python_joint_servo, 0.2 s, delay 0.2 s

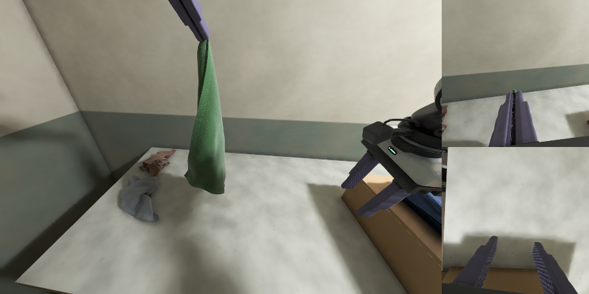R joints 127 63 -108 114 -77 90 -38, 430 -291 1071, 17 0 -98, 98 -3 17, 60. L joints 131 31 -75 88 85 -85 59, 544 89 1406, 80 -25 -54, -16 -97 20, 2. Torso joints 367. Base. Head 6 31. Camera 159 9 1359, 85 9 -52, 10 -99 0
right.servo_j([2.218, 1.092, -1.892, 1.996, -1.338, 1.578, -0.670])
right.gripper.move(0.060)
left.servo_j([2.280, 0.547, -1.309, 1.541, 1.487, -1.476, 1.029])
left.gripper.move(0.002)
torso.move(0.367)
base.move(0.000, 0.000, 0.000)
head.move(0.101, 0.548)

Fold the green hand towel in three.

right.servo_j([2.220, 1.090, -1.891, 1.994, -1.335, 1.581, -0.670])
left.servo_j([2.281, 0.558, -1.306, 1.510, 1.529, -1.473, 1.257])
torso.move(0.366)
head.move(0.103, 0.549)
